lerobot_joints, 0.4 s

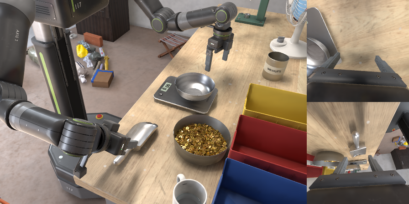R joints 19 46 77 90 -97 -85, 501 -376 88, 4 71 -71, -100 6 0, 64. L joints 46 2 69 6 -113 -8, 626 161 82, 0 0 -100, 34 94 1, 110. Torso joints 725. Camera 796 -787 644, -34 69 -64, 90 44 0
{"right_j1.pos": 18.9, "right_j2.pos": 46.4, "right_j3.pos": 76.9, "right_j4.pos": 90.3, "right_j5.pos": -97.2, "right_j6.pos": -84.8, "right_grip.pos": 58, "left_j1.pos": 46.1, "left_j2.pos": 1.6, "left_j3.pos": 69.2, "left_j4.pos": 5.6, "left_j5.pos": -113.3, "left_j6.pos": -8.5, "left_grip.pos": 100, "t1.pos": 724.6}

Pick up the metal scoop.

{"right_j1.pos": 18.5, "right_j2.pos": 44.2, "right_j3.pos": 75.6, "right_j4.pos": 88.0, "right_j5.pos": -96.5, "right_j6.pos": -86.4, "right_grip.pos": 45, "left_j1.pos": 46.1, "left_j2.pos": 1.6, "left_j3.pos": 69.1, "left_j4.pos": 5.6, "left_j5.pos": -113.2, "left_j6.pos": -8.5, "left_grip.pos": 100, "t1.pos": 724.6}
